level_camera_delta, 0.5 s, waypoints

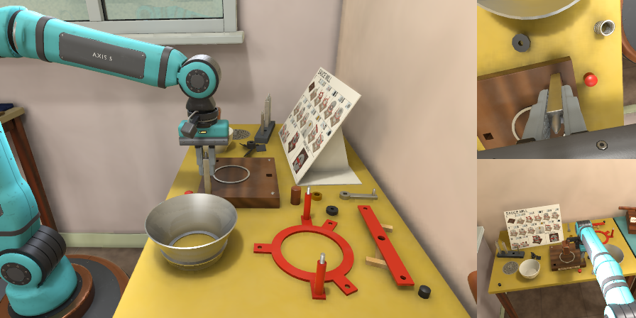R -84 358 693, 0 100 0, -100 0 3, 14. Base. Camera 455, -1 43 90, 100 2 0

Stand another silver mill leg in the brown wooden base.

R501487500500500500513 B500500500
